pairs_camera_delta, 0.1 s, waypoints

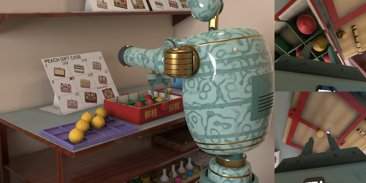R 189 -64 2183, 0 97 22, 100 1 -1, 46. L 114 22 1933, 5 96 28, 100 -5 0, 55. Base. Camera 523, 0 -97 -22

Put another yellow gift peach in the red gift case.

R: position x=+0 y=+0 z=+0 rotation rx=+0.1 ry=-0.6 rz=-0.1 | L: position x=-4 y=-40 z=-14 rotation rx=+0.2 ry=+0.0 rz=+0.0 grip=+13 | base forward=+0 left=+0 turn_left=+0.0
